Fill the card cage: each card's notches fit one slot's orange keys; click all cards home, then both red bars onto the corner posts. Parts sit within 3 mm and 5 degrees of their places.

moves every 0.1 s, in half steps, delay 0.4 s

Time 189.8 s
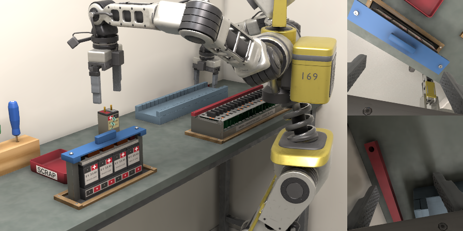C519 R534667844495600504577506437080e592591801 L456607616500600500533500594110e514552573

R500508500500504500500
R500504500500506500500
R500502500500506500500
R500500500
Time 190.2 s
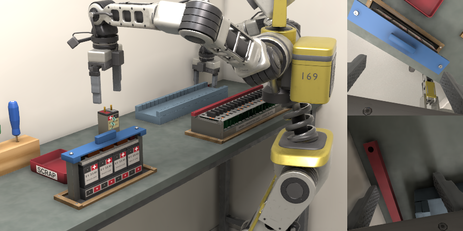C519 R533669844495600504577506437080e591592801 L456607616500600500533500594110e514552573

hold
R500500500500500500460
R500500500500500500460
R500500500500500500460
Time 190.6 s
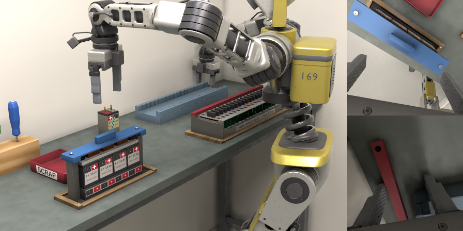C519 R534670844495600504575506434056e591592801 L456607616500600500533500594110e514552573

R500500500500498500484
R503500502
R517500518504500498500
R531500537507502497500
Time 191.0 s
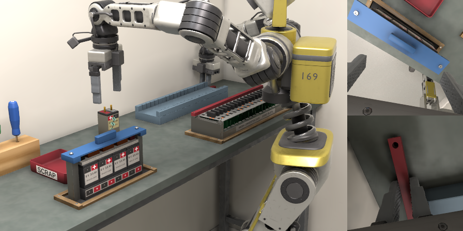C519 R534670844495600504575506434015e591592801 L456607616500600500533500594110e514552573

R546500551510502495500
R550500559517502492500
R553498561518502490500
R552500560518502490500
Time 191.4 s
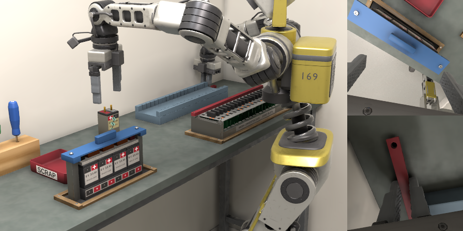C519 R536670846496600505575506435014e592592801 L456607615500600500533500594110e514552573

R552500560518502490500
R548500558517500492500
R539500547513500494500
R529500533510502495500
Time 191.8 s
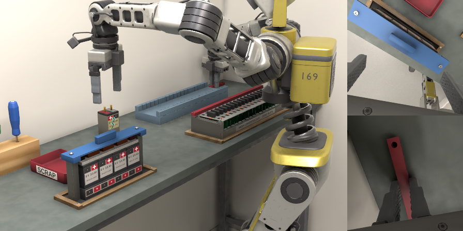C519 R546669858500599514575510434014e594593801 L456607616500600500533500594110e514552573

R514500519
R506500509
hold
hold
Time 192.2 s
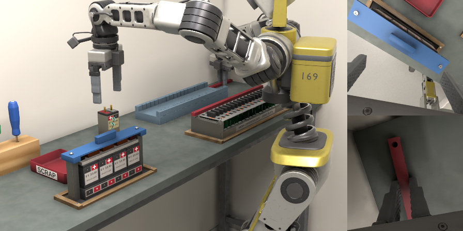C519 R555669869503597523575513435014e595593801 L456607616500600500533500594110e514552573

R500500500502500497520
hold
hold
R499500502
R489500491499500502500
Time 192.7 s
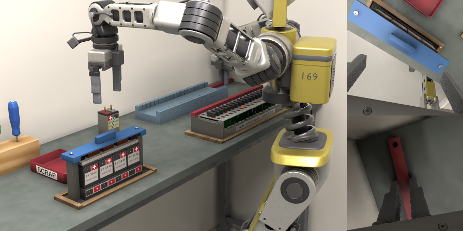C519 R557669870504597524574513434014e594594801 L456607616500600500533500594110e514552573

R472502470493498503500
R456502450487498506500
R447502439483498508500e494490501
R443500434480498509500
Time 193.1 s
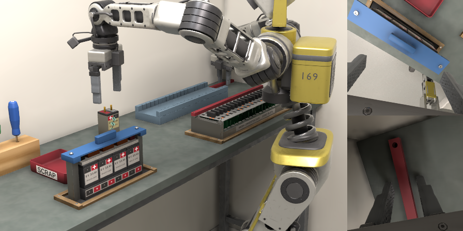C519 R556669870505597524575513435034e594594801 L456607616500600500533500594110e514552573

R441500433480498509500
R445502438484500506500
R452504445490500505500
R463502457493500503500
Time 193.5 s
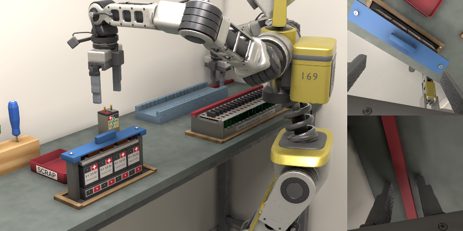C519 R547669860500599515575510435034e594593801 L456607616500600500533500594110e514552573

R474500471
R485500483
R493500493
hold
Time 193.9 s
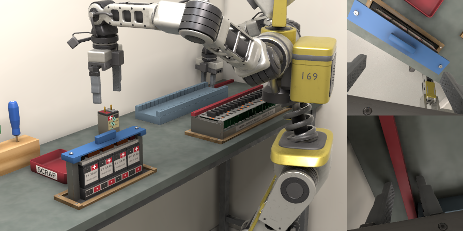C519 R536670847496600505575506434034e592592801 L456608616500600500533500594110e514552573

hold
R500500500500498500466
hold
R502500501500500500500
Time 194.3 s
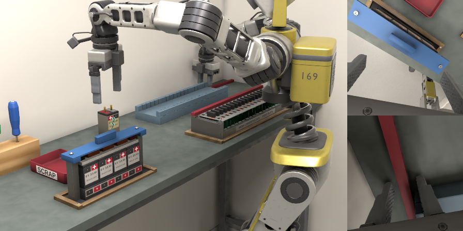C519 R533670844496600504575506434034e591592801 L456607616500600500533500594110e514552573

hold
R502488501
R500466500
R498438499
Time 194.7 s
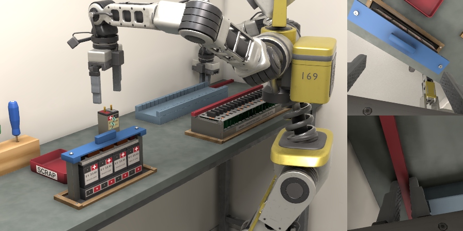C519 R533670844496600504575506435014e591592801 L456607616500600500533500594110e514552573

R498412499
R502404487
R502414463
R505440434
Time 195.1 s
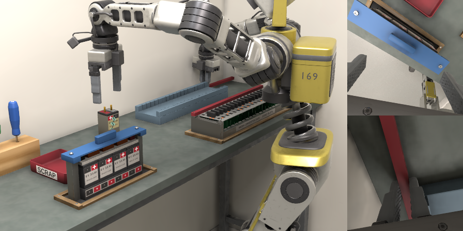C519 R533665844496600504575506434014e592591801 L456607616500600500533500594110e514552573

R505470408
R507490395498500499500
R506496392
R506498392497498498500
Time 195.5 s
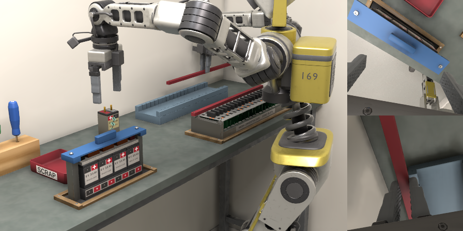C519 R533647839495600504575506434014e598587801 L456607616500600500533500594110e514552573

R507500390
R505500389497498498500
R506500387
R506502387497498498500
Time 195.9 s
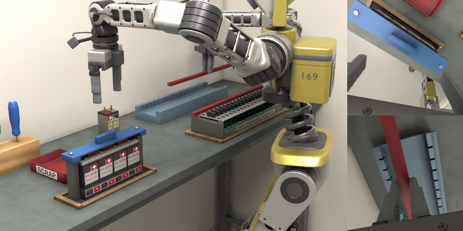C519 R535644817496600505575506434014e607588800 L456607616500600500533500594110e514552573

R507504390495498497500
R507504390e475490505 Le499500502
R505504389e465486506
R504502395498498499500e455486507
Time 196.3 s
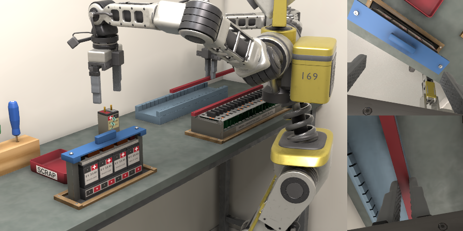C519 R536644793497600504576505435014e609589800 L456607616500600500533500594110e514552573

R506504403497498498500e449486505
R506504418
R505502437
R502500461
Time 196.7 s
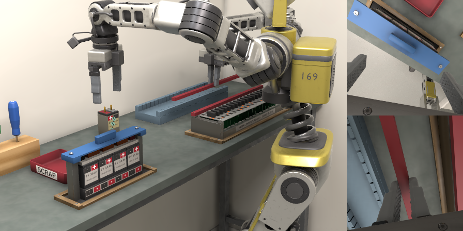C519 R538644770498600502577503436014e604587801 L456607616500600500533500594110e514552573

R499500483
hold
hold
hold
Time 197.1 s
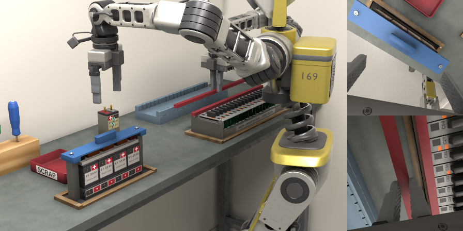C519 R539645754499600501577501436014e594584801 L456607616500600500533500594110e514552573

B496500500
B485500500
B469500500
B455500500
B446500500
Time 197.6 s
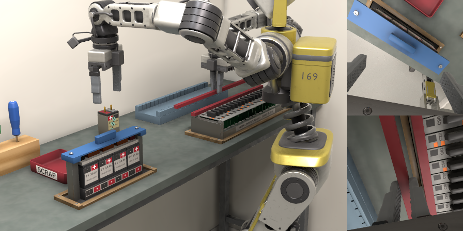C519 R539645753499600501577501436014e592584801 L456608616500600500533500594110e514552573

B443500500
B446500500
B455500500
B469500500
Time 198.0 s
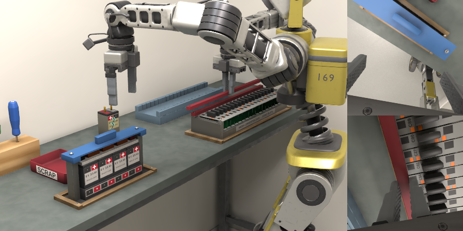C519 R552645749499600501577501436014e603584797 L469608611500600500533500594110e525552569

B485500500
hold
hold
hold
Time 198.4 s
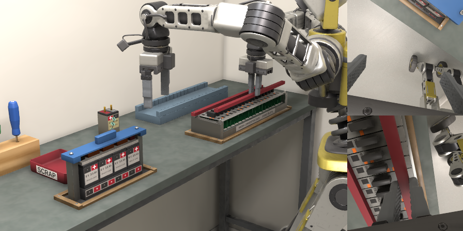C519 R573645741499600501577502436014e624584790 L490607603500600500533500594110e547552562

hold
hold
hold
R498510499
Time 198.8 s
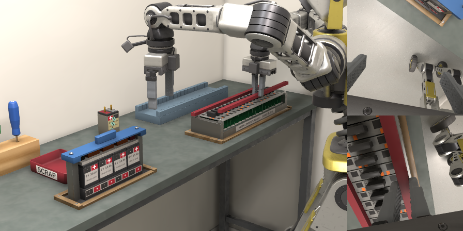C519 R574645741499600501577501436014e628584788 L491608603500600500533500594110e550552560

R499518497
R499520497
R498514499
hold
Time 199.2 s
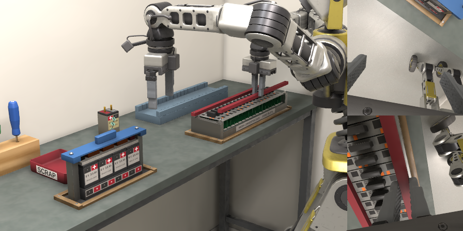C519 R574645741499600501577501436014e628584788 L491607603500600500533500594110e550552561

R500502500
hold
hold
hold
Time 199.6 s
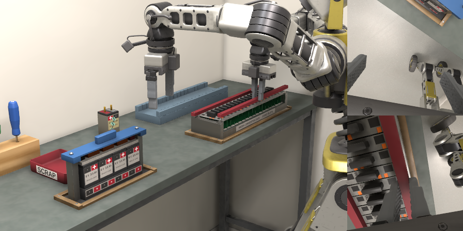C519 R574649740499600501577501436014e627585789 L492607603500600500533500594110e550552560

R497502501
R497504501
R500506500
R500508500
R500510500
R500510500
R500510500
